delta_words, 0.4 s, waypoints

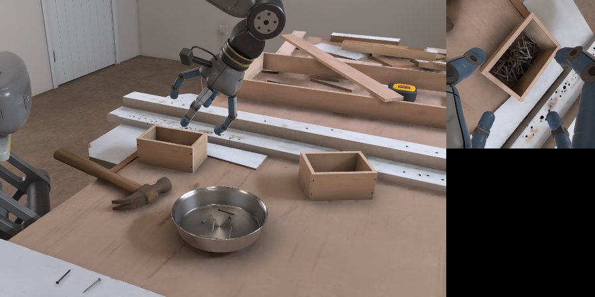R -44 325 844, -51 84 18, 34 0 94, 92, tips 0 -53 123, 53 0 123, 0 53 123, -53 0 123. Camera 442, 1 43 90, 100 -2 0

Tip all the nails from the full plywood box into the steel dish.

R left 15 down 66 away 6 open 1t500500500i500500500m500500500r500500500
